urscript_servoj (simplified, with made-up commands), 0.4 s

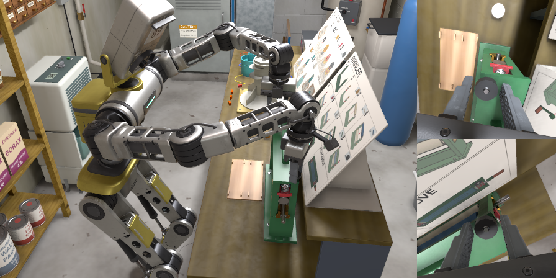R joints 104 20 -89 47 96 -103 -137, 585 -190 256, 0 0 -100, -25 -97 0, 38. L joints 113 25 -102 75 -69 94 139, 510 126 255, 0 0 -100, 100 0 0, 38. Torso joints 357. Base. Camera 551 -1046 949, -19 80 -57, 98 21 -3
right: servoj([1.8074, 0.3457, -1.5501, 0.8215, 1.6703, -1.7960, -2.3976])
right: rq_move(167)
left: servoj([1.9757, 0.4357, -1.7748, 1.3131, -1.2091, 1.6401, 2.4224])
left: rq_move(166)
set_torso([0.357])
set_base([0.000, 0.000, 0.0000])

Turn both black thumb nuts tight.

right: servoj([1.8198, 0.3480, -1.5844, 0.8258, 1.6991, -1.7804, -2.0563])
right: rq_move(200)
left: servoj([1.9545, 0.4391, -1.7413, 1.3145, -1.2345, 1.6580, 2.0891])
left: rq_move(199)
